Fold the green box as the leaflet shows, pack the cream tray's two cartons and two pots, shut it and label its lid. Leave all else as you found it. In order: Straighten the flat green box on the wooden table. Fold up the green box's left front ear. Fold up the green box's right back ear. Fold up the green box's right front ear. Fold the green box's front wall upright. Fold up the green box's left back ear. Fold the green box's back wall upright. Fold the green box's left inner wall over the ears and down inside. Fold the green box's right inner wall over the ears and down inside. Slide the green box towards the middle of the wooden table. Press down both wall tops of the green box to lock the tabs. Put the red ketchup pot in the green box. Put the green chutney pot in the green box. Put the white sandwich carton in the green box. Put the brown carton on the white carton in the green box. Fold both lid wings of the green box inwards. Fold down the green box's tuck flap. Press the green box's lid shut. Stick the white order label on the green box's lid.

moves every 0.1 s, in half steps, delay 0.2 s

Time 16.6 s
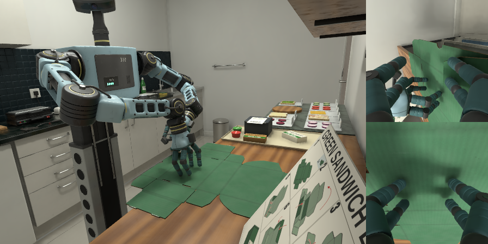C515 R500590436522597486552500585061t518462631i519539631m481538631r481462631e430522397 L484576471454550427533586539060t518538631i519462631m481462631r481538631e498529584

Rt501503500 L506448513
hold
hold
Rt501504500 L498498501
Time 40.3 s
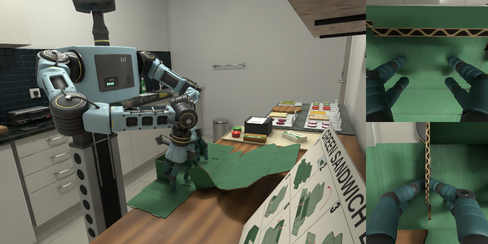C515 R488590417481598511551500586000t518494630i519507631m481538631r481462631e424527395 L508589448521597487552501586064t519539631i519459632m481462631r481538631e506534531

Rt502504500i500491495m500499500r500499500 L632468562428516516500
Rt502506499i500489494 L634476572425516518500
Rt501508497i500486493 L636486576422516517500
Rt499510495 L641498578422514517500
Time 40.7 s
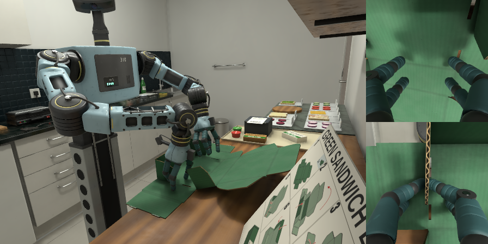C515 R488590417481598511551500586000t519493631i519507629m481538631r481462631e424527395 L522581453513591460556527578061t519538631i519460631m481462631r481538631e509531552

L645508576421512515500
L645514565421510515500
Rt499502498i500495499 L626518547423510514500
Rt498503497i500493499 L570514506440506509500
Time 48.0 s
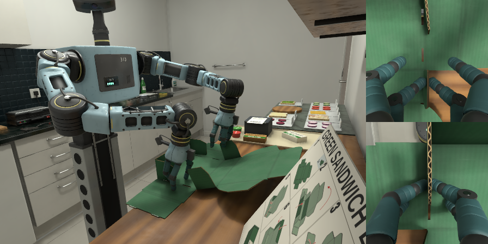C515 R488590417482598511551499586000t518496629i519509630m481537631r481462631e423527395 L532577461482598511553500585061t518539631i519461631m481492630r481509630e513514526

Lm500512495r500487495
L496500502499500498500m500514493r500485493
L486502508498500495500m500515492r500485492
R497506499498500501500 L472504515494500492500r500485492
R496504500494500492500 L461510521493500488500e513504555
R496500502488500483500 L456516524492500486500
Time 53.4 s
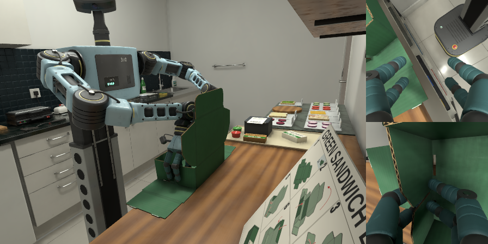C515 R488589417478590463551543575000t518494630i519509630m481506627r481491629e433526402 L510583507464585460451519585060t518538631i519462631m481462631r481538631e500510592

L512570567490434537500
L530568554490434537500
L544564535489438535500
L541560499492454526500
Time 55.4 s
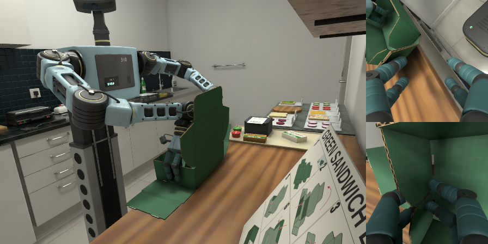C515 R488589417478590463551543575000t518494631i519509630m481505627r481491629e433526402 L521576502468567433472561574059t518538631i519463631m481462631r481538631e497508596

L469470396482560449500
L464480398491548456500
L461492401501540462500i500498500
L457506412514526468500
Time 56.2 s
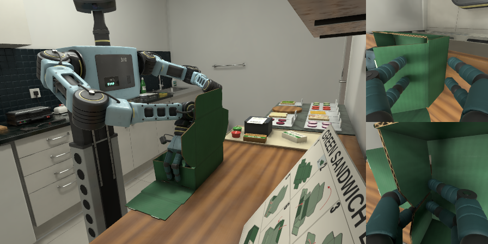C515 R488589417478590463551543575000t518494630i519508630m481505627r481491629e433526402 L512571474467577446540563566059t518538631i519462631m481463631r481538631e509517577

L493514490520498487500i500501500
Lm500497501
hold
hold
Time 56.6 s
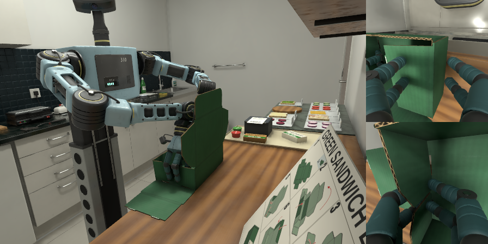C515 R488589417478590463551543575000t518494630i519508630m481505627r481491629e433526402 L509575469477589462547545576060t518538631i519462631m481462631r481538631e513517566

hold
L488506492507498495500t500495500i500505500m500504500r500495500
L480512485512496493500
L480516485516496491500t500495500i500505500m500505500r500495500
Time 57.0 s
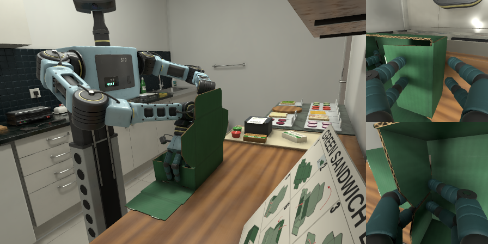C515 R488589417478590463551543575000t518494630i519508630m481505627r481491629e433526402 L510575469477590462547544577060t518538631i519462631m481461631r481538631e513517566

L487518490517498490500t500495500i500505500m500505500r500495500
L494520496517500490500t500495500i500505500m500505500r500495500
L498520501519500489500t500495500i500505500m500505500r500495500
L499520503519500487500t500498500i500499500m500500499r500495500
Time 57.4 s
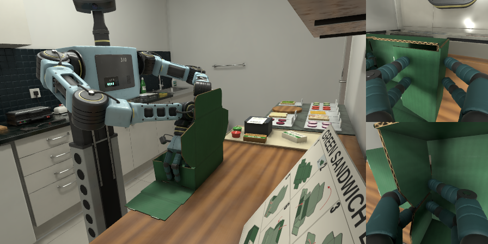C515 R488589417478590463551543575000t518494630i519508630m481505627r481491629e433526402 L507578467481593468547537580049t518532631i519467631m481466631r481533631e514517561

L500520504519500487500t500494498i500508498m500509498r500491498
L501520506519500487500i500509498m500509498
L501520506519500489500t500496499
L501520506519500489500
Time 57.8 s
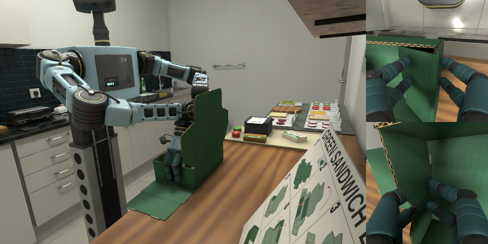C515 R488589417478590463551543575000t518494630i519508630m481505627r481491629e433526402 L508581468487597477549526583042t518528631i519469631m481469631r481527631e515517556

R498500501499500498500 L501520506517500490500i500505500
R497500499508498492500 L502520505517500488500
R496500495520496485500 L502518505517500488500i500502500m500502500
R495502493528494479500 L503516507519500487500t500496500i500506500m500506500r500495500
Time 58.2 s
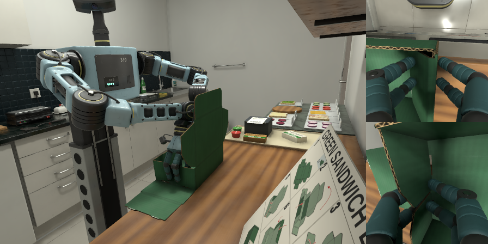C515 R488589417478590463551543575000t518494630i519508630m481505627r481491629e433526402 L508584469493599488550514586032t518524630i519476630m481476629r481522630e515518551

R492502492532492477500 L501516506519500489500
R492502492533492475500 L503516507t500496499i500506499r500495499
R494504492533492475500 L501514508t500495499i500507499m500507499r500494499
R494504492530494478500 L504512509t500494499i500508498m500508498r500493498
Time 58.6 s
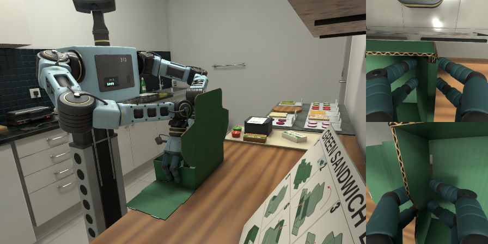C515 R488589417489596476552527581000t518494630i519508630m481505627r481491629e427526397 L509586470499600498550503586025t518521630i519479630m481479630r481519630e516518547

R496504495520496485500 Lt500495499i500509498m500509498r500492498
R502500505492502506500 L500500500500500500500t500495499i500511497m500511497r500491497
R503500507 Li500512497m500512497r500490497
Lt500494498i500513496m500513496r500489496
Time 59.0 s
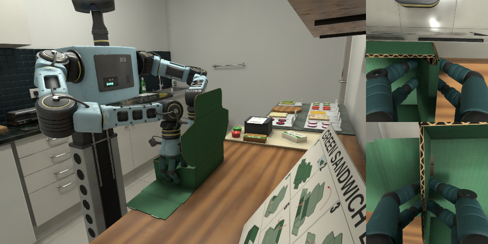C515 R487589416500599489551510585000t518495630i519509630m481506627r481492628e418526391 L509587470500600499551501586021t518517629i519480630m481480630r481517629e515518546

Lt500493498i500513496m500513496r500487496
L498500501t500492497i500514495m500513495r500486494
R497500499502500499500 Lt500491497i500515495m500515495r500485494
R497502497508498494500 L500504504i500516494m500516494r500483493
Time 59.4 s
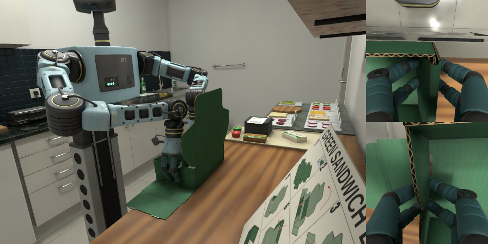C515 R488589416495598483552517584000t518495630i519509630m481506627r481492628e421526393 L509587470500600499550501586019t518517629i519482629m481482629r481517629e515518545

R495502493514496487500 L499506507t500490496i500517494m500517494r500482493
R492504492519494483500 L500508509t500489496i500518493m500518493r500481492
R492504492519496483500 L500510509t500488495i500519492m500519492r500480491
R496504495514496487500 Li500520491m500520491r500479490
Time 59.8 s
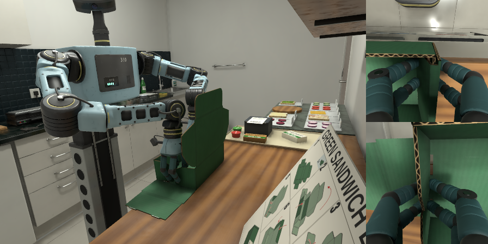C515 R487589416498599487551512585000t518495630i519509630m481506627r481492628e420526392 L509587470500600499551501586018t518517629i519482629m481482629r481516629e515518546

R497504497 Lt500487495i500522491m500522491r500478490
Li500523490m500523490r500477489
Lt500486494i500524489m500524489
Lt500486494i500525489m500525489r500476488
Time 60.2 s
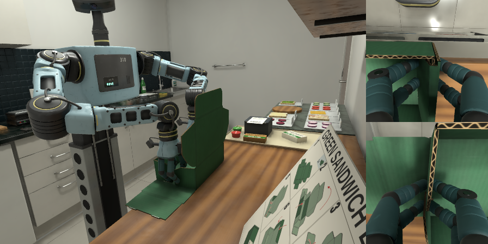C515 R487589415505600495550502587000t518495629i519509630m481506627r481492628e414527389 L509587470500600499550501586017t518516629i519482629m481482629r481516629e515518546

Lt501485493i500525488m500525488r500475487
hold
L498504501t500485494i500520490m500520490r500475486
Rt500507497i500489496m500492496r500510496 Lt500485494i500521489m500521489r500474486
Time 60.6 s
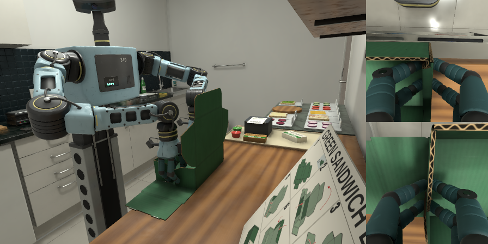C515 R487589415505600495550502587000t518495629i519509630m481506627r481492628e413527389 L510588471500600499550501586004t519510627i519491627m481491627r481510627e515518546

Rt500502499i500496499m500497499r500503499 Lt500484493i500522488m500522488r500473485
Rt500499500i500501500m500501500r500499500 Li500524486m500524486r500473483
R498502501t500497500i500503500m500503500r500497500 Lt500484491i500526485m500525485r500472482
R498496501t500495500i500505500m500505500r500495500 L497504499502500499500t500483491i500527484m500526484r500471481
R498472501t500478500i500518499m500521502r500480501 L497504499509500496500i500527483m500527483
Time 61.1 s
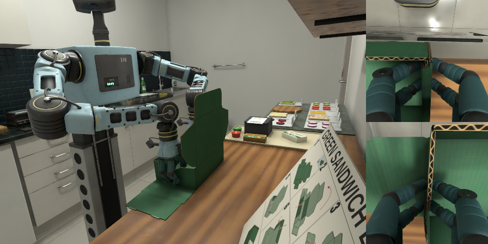C515 R487589415505600495550502587000t518495630i519510631m481507628r481491628e413527389 L510588471500600500550500586003t519509627i519490627m481490627r481509627e515518546

R497442499t501470501i500526500m500530503r500471502 L497504497517500490500t500482490i500528482m500528482r500470479
R496408495m500524503r500478502 L495504498522500486500t500481489i500529481r500469478
R492390491503504501500r500487501 L494504496526502484500m500529481r500468477
R478412486512520503500m500506500 L494504496528502483500
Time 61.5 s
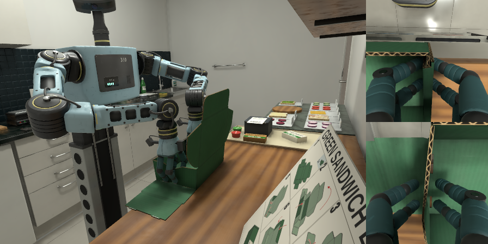C515 R487586415505600495550502587033t518475631i519524631m481523630r481475630e413526389 L510588471502600503550496586003t518509627i519490627m481490627r481509627e515518544

R460450478525540507500m500503500 L496504495528502483500
R443486470536554506500 L497504497528500483500
R434504464540562506500r500499500 L497504497528500483500t500479488i500528483m500527483r500467476
R427510458541564508500e405494478 L497504497520500487500
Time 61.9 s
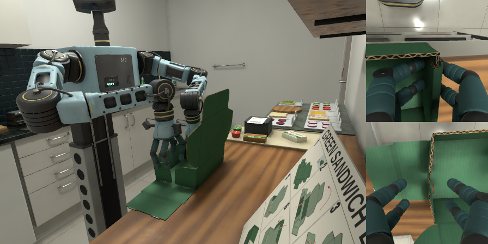C515 R485573414505600498554500584059t519463631i519537631m481537631r481463631e411521385 L509588471509598515550482585002t518510628i519491627m481491627r481510628e515518536

R422514456541564508500e398488482 L497504499i500526484m500526484r500466474
R416518454541564508500e393482486
R414522455543564507500e389474490
R411526456543566507500 Lt500477486i500525485m500525485r500465473
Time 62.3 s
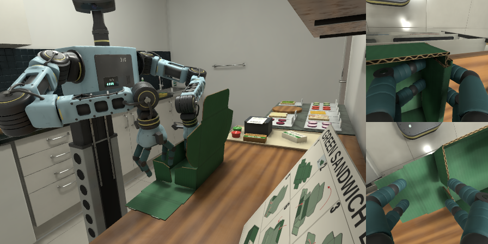C515 R475573408503598517578487561059t519462631i519538631m481538631r481462631e397521382 L509588471516595528548468582002t518511628i519492626m481492626r481511629e513518528

R409530457541566508500
R409536462541566508500
R409542466541564508500
R411550471541564508500
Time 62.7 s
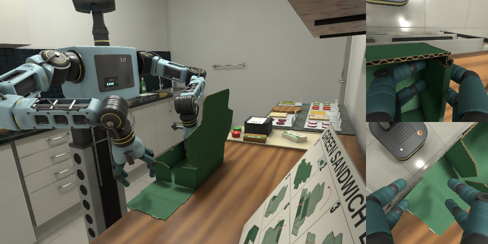C515 R460577401510591539596480521059t519462631i519538631m481538631r481462631e379516381 L509588471517594529547466581002t518511628i519492626m481492626r481511629e513518528

R412558478541564508500
R418568482541566508500 Li500524486m500524486r500464472
R427576488540566506500
R450584487540566506500
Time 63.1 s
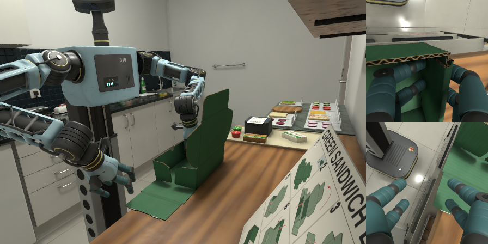C515 R446584396523582553597484483060t519462631i519538631m481538631r481462631e365509382 L509588471517594529547467581002t518511628i519492626m481492626r481511629e513518528

R477586488536562508500
R515578495527546506500
R544564505515526504500
R553540512
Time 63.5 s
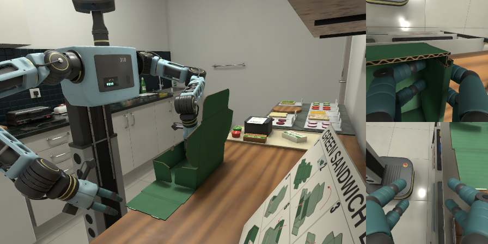C515 R438596394540570559585496448060t519462631i519538631m481538631r481462631e361509384 L509588471517594529547467581002t518511628i519492626m481492626r481511629e513518528

R547514512500502500500 Lt500477485i500524487m500524487r500464471
R529472507496496495500
R516434502492490491500
R509414500486480482500
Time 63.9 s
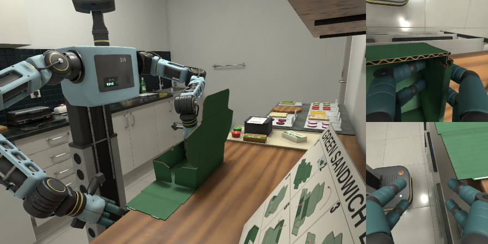C515 R445604395545567560579501439060t519462631i519538631m481538631r481462631e366518385 L509588471517594529547467581002t518511628i519492626m481492626r481511629e513518528

R513408499477468473500m500502500
R521416502469454464500
R528422505462442453500
R538426512458432444500
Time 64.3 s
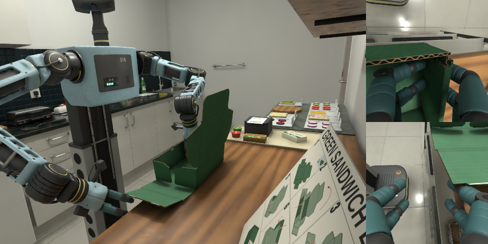C515 R447594394545567559583491445059t519462631i519538631m481537631r481462631e364512384 L509588471517594529547467581003t518511628i519492626m481492626r481511629e513518528

R547430518454424440500 Lt500476485i500523488m500523488r500463470
R556434528453422438500
R564438537453422438500
R574444548456424441500e540524491
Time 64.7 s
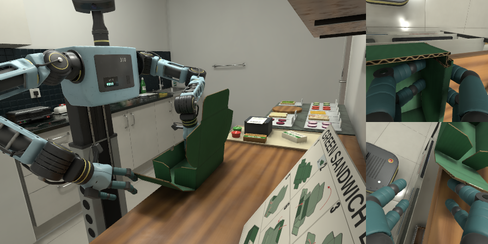C515 R452582396544567559589459481059t519462631i519538631m481538631r481462631e363509383 L509588471517594529547466581003t518511628i519492626m481492626r481511629e513518528

R579452559460428443500e549532492
R580460567461434452500i500501501e559540494
R579470575463442460500e564544496
R577482580464450472500e574544498
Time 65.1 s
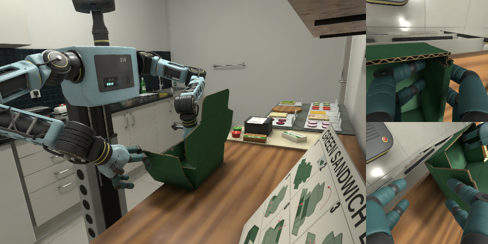C515 R463573402541568561569433528059t519462631i519537631m481538631r481462631e368513382 L509588471518594529548467581003t518511628i519492626m481492626r481511629e513518528

R570494580465458485500 Lt500476484i500523489r500463469
R561508578465472500500
R549518572464486512500i500501500
R537528558459494520500
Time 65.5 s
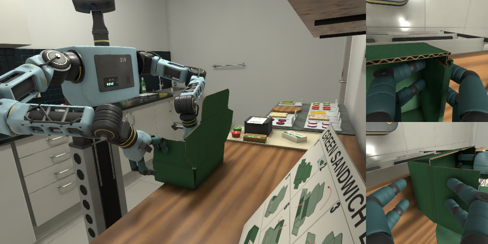C515 R475570413536573559544431558059t519462631i519538632m481538631r481462631e379519382 L509588471518594529548467581003t518511628i519492626m481492627r481511629e513518528

R525530542458500523500
R513524525467502519500i500503500 Li500522489m500523489r500463468
R505514511479502512500
hold
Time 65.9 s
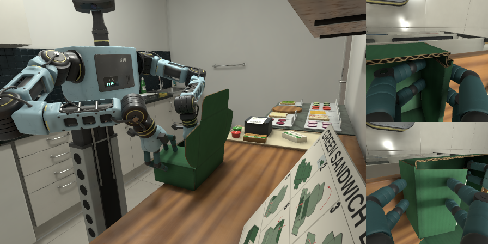C515 R481573422527584547542445572059t519462631i519537631m481538631r481462631e392523383 L509588471517594529548467581003t518511628i519492627m481492627r481511629e513518528

hold
Ri500501499
hold
Rt500505501i500496500m500495500r500505500
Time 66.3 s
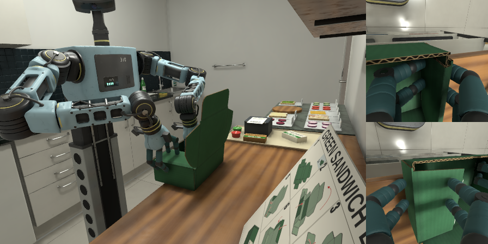C515 R482575424522590537546457578060t519462631i519539631m481538631r481462631e396524383 L509588471517594528548467581003t518511628i519492627m481492627r481511629e513518528

R500506504495502504500i500495500
R499512507488502507500t500505500i500495500r500505500
R498516505484502509500t500505500i500495500m500495500r500505500
R497520503483502510500t500500499i500495500r500505500
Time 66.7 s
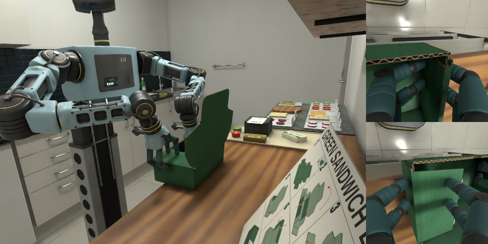C515 R482576424521591536547458578054t519466631i519537631m481537631r481466631e396524383 L509588471517594528548467581003t518511628i519492627m481492627r481511629e513518528

R496520502483500512500t500499500m500495500r500499500 Lt500475483i500521490m500522489r500463467
R497522499481500513500t500499500i500495500m500495500r500499500
R497522497481500513500i500499500m500499500
R497520497481500511500t500506499i500491499m500491499r500510499
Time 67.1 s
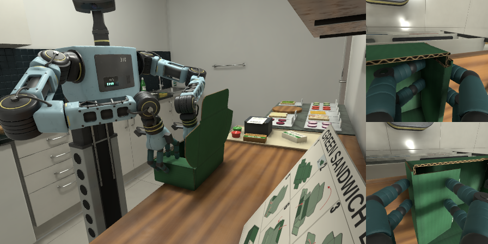C515 R481579424516595528549468581051t519467631i519535631m481535631r481468631e399524384 L509588471517594528548467581003t518511628i519492627m481492627r481511629e513518528

R497520497481500511500
R497520497481500511500t500506499i500491499m500491499r500510499
R496520495481500511500t500505500i500491499m500491499r500507499
R496518495481500511500i500493499
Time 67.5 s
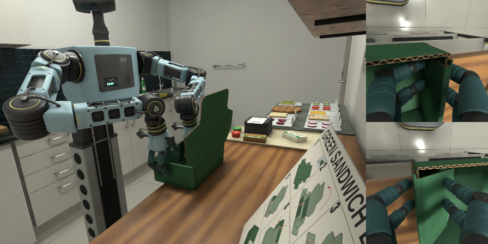C515 R481581423511597519550478583044t519471630i519531631m481532631r481473631e403525385 L509588471517594528548467581003t518511628i519492627m481492627r481511629e513518528

R496516495481500511500t500502500 L499504503493500505500
R497516497481500511500t500505500i500492499m500492499r500507499 L499504503485500511500m500522490r500463466
R496516495481500513500t500505499m500493499 L499504503478500514500
R496518495483500512500t500505499i500494499m500494499r500506499 L499504503476500515500
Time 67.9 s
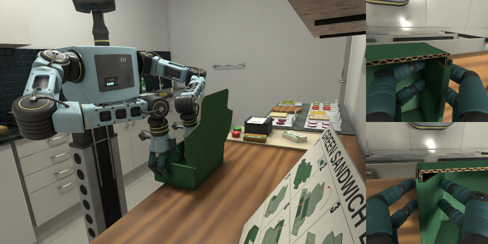C515 R480585422505600508552491585033t519476630i519525630m481525630r481479630e407526386 L509588471516595527548469582003t518511628i519492627m481492627r481511629e513518529

R495516493488500507500t500505499i500493499m500493499r500507499 L499504503474502516500
R493516494t500505499i500492498m500492498r500508498 L499504503474502516500i500523489m500524488
Rt500505499i500491498m500491498r500509498 L499504503474502516500
R493508494t500505499i500491497m500491497r500509497 L498504501474502516500i500525487m500525487
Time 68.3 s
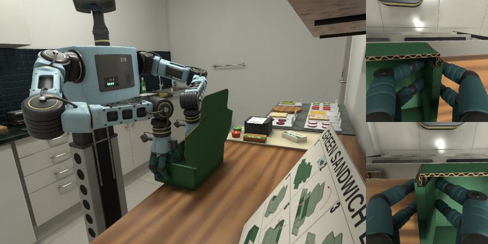C515 R480587421500600500552500585022t519481629i519519629m481520630r481484629e411526388 L509588471509598515550482585003t518510627i519491628m481490628r481509628e515518536

Rt500505499i500490497m500489497r500510497 L498504501481500513500
Rt500505499i500489497m500489497r500511496 L497504499t500478485i500526485m500527485r500465468
Rt500505498i500488496m500487496r500512495
Rt500506498i500486496m500486495r500513495 Lt500479486i500527485r500466470
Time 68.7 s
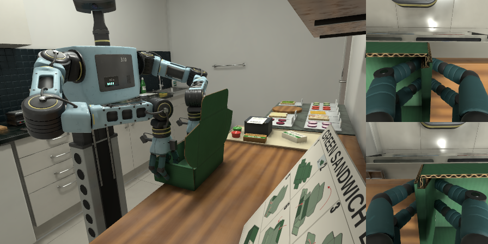C515 R479587421500600499552501585016t519485629i519517629m481518629r481486629e411526388 L509588471500600500551499586002t518508626i519489629m481489629r481508627e515519545

Ri500485495m500485494r500514494
Rt500507497i500484494m500484494r500515493
Rt500508497r500516493
Rt500508497i500485494m500485494r500517493
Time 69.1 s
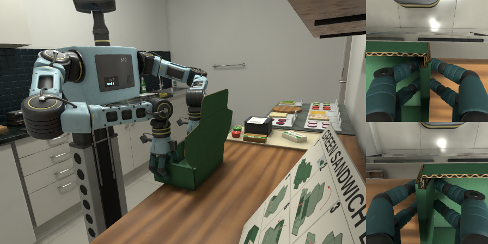C515 R479587421500600499552501585013t519486629i519515629m481515629r481487629e411526388 L509588471500600499551501586002t518508626i519489629m481489629r481508626e515519546

Rt500508497r500517493
R503502501m500488495r500515493 L498504496t500480488i500525487m500525486r500468473
R519500489t500507497i500487494m500487494r500516492 L518502486t500485492i500517493m500517493r500473481
R543498474 L540498471t500489495i500511496m500511496r500480488
R564496463t500504499i500492497m500492497r500512495 L560498458t500492496i500508497m500508497r500484491e501490458
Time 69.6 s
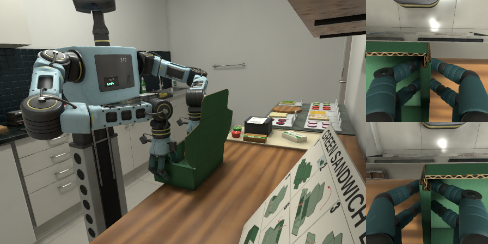C515 R479588420499600498552502585005t519490627i519510627m481511627r481490628e411526388 L509588471500600500551501586002t518508626i519490629m481489629r481508627e515519546

R575496458t500502499i500495498m500495498r500509496 L573498453t500494498i500507498m500506498r500487494
R577496457t500501500i500497499m500497499r500507498 L575498452t500496498i500505498m500505498r500489495
R577498457i500498500m500498500r500506498 L573500453t500497499i500504498m500504498r500491496
R577500457t499500500i500499500m500499500r500505498 L573502453m500503499r500492497
